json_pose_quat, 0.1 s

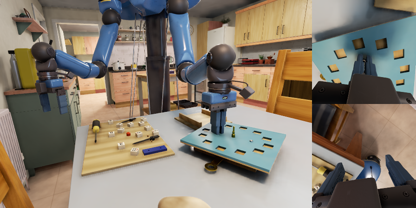R 590 -148 103, 0 0 -100, 0 -100 0, 94. L 473 467 52, 0 0 -100, -71 70 0, 7. Base. Camera 1006 506 267, -88 -42 -24, -42 91 -5
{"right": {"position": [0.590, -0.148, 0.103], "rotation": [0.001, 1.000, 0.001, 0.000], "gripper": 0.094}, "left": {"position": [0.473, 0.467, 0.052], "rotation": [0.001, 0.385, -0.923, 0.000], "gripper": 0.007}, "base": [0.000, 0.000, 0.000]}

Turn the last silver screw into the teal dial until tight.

{"left": {"position": [0.473, 0.468, 0.052], "gripper": 0.017}}
